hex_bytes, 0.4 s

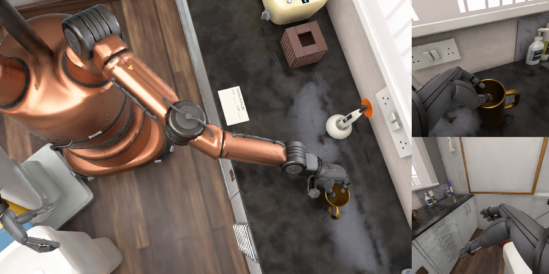R -380 913 -7, 82 55 16, 25 -9 -96, 81, tips 13 -10 103, 18 89 104, 3 90 105, -11 90 102. L 387 1044 88, 30 76 -57, -93 10 -36, 9, tips 13 -24 105, 13 -56 105, 6 -37 58, -9 -34 51. Camera 1144, 0 97 23, 100 0 0

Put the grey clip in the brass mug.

8008008008008008000008008008008008008008008008008008008008B27F5707800800800DF58008008008008008008007FB81180180481D
